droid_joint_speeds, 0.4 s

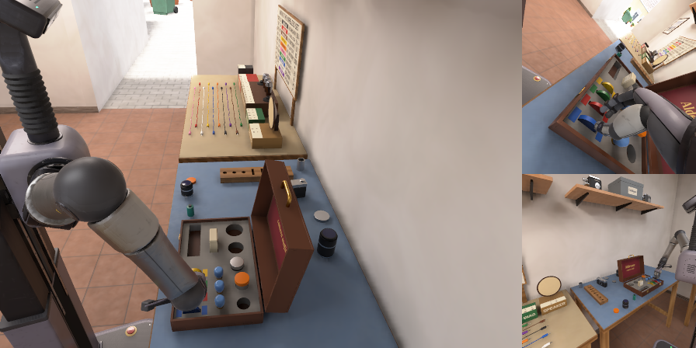R joints 152 45 -31 122 29 -34 -146, 305 -267 77, -2 5 -100, 32 95 4, 16, tips 13 25 105, 20 54 106, 5 54 105, -8 34 55. Torso joints 833. Base. Camera 260 -795 803, 31 77 -56, 93 -35 4

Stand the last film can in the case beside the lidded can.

[-0.17, -0.42, 0.63, 0.01, 0.34, 0.12, 0.54, 0.79, 0.000, 0.000, 0.000, 0.000, 0.000, 0.000, 0.000, 0.000, 0.000, 0.000, 0.000, 0.000, 0.001, 0.000, 0.000, 0.000]
